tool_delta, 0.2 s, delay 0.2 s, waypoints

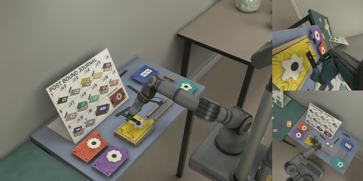R 13 1195 1213, -31 92 24, -61 0 -80, 6, tips 15 25 91, 15 50 92, 6 38 53. Base. Camera 1264, 2 64 76, 100 -4 0

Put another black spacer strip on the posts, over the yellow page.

R527562493499500499494t501508497i501493496m500500500 B500499500
